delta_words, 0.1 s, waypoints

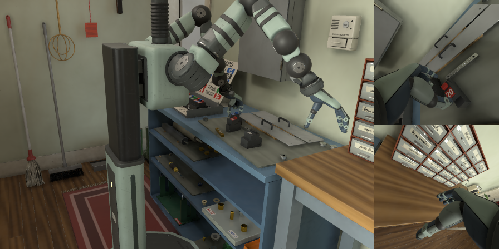R 407 319 895, 0 100 0, 98 0 -21, 81, tips 13 -10 103, 18 89 104, 3 90 105, -11 90 102. L 235 467 1485, 0 100 0, -82 0 -58, 39, tips 13 -4 104, 13 -74 105, 5 -37 62, -9 -34 55. Base. Camera 566, 0 33 94, 100 -1 0

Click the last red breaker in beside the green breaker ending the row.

R right 0 tipaway 0 L away 2 tipaway 0 close 1t500500500i500500500m500500499r500500500 B500500500
